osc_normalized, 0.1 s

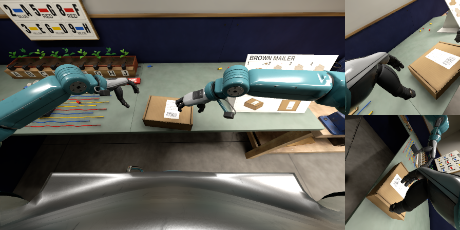R 393 -78 147, 21 -2 -98, 13 99 0, 71, tips 15 4 124, 22 90 125, 4 90 125. L 451 189 158, -5 -30 -95, -95 31 -5, 73, tips 15 -3 124, 21 -90 125, 4 -91 125. Base. Head 0 57. Camera 95 0 565, 54 0 -84, 0 -100 0

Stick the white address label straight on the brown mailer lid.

[-0.017, -0.123, 0.048, 0.000, 0.000, 0.000, -0.50, 0.000, 0.000, 0.000, 0.000, 0.000, 0.000, 0.000, 0.000, 0.000, -0.003, 0.063, 0.034, 0.000, 0.000, 0.000, -0.53, 0.000, 0.000, 0.000, 0.000, 0.000, 0.000, 0.000, 0.000, 0.000, 0.000, 0.000, 0.000, 0.000, 0.000]
